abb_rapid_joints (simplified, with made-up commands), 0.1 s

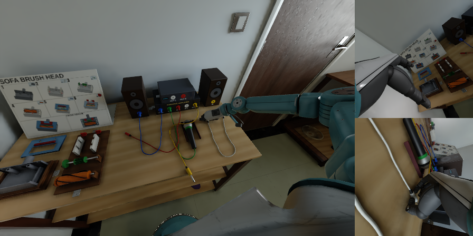R joints 82 71 -106 90 127 -18 -97, 533 -385 -1, 45 -15 -88, 32 95 0, 7, tips 17 31 106, 18 63 107, 7 43 75. L joints 102 73 -39 114 88 -109 36, 418 379 418, 0 0 -100, -100 0 0, 96, tips 15 12 123, 21 -106 124, 4 -106 125. Torso joints 258. Base. Head -23 47. Camera 161 -31 532, 63 -27 -73, -39 -92 0
T_ROB_R: MoveAbsJ [82.1,71.0,-106.0,89.6,126.9,-18.3,-96.8], v10, fine, tool0;
T_ROB_R: g_MoveTo 6.6;
T_ROB_R: Set_thumb [17.3,31.4,106.3];
T_ROB_R: Set_index [18.1,62.8,107.4];
T_ROB_R: Set_middle [6.7,43.1,74.5];
T_ROB_L: MoveAbsJ [101.8,73.3,-39.2,113.6,87.7,-109.1,35.5], v10, fine, tool0;
T_ROB_L: g_MoveTo 96.0;
T_ROB_L: Set_thumb [15.2,12.0,123.1];
T_ROB_L: Set_index [21.2,-105.6,124.2];
T_ROB_L: Set_middle [4.1,-106.2,125.3];
Set_torso [257.5];
Set_base [0.0,0.0,0.0];
Set_head [-23.2,47.0];

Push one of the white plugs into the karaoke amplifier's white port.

T_ROB_R: g_MoveTo 0.5;
T_ROB_R: Set_thumb [17.3,36.4,106.3];
T_ROB_R: Set_index [18.1,57.8,107.4];
T_ROB_R: Set_middle [6.6,43.2,74.6];
Set_base [0.2,0.0,0.0];
Set_head [-23.0,47.0];
